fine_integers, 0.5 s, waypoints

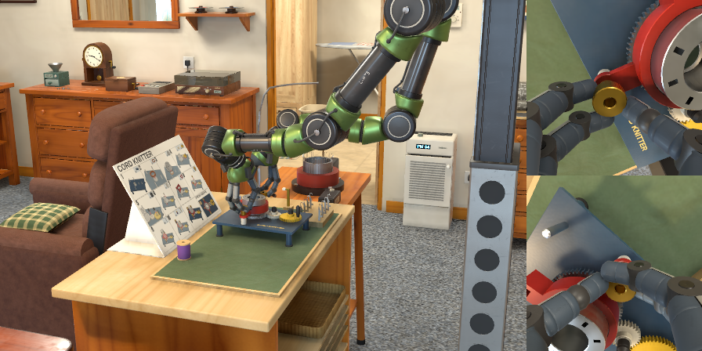R 589 -96 118, 9 8 -99, -73 -67 -12, 6, tips 0 -13 143, 12 -1 140, -12 22 147. L 584 55 114, -7 -10 -99, -51 -85 12, 10, tips 0 13 144, 12 -22 147, -12 -6 143. Base. Camera -161 1936 795, 33 -90 -28, -94 -34 -1
58897,-9594,11826,-27774,12173,-829,632,0,-1314,14250,1152,-130,14004,-1152,2185,14730,58365,5547,11446,29184,-8080,-594,1038,0,1334,14369,1151,-2180,14728,-1152,-649,14325,0,0,0

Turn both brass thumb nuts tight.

58698,-9400,11708,-27714,12224,-766,1498,0,-1822,14272,1151,380,14042,-1151,2650,14699,58823,5217,11760,29065,-8215,-482,1879,0,1817,14392,1152,-2663,14765,-1152,-1123,14378,10,0,-2
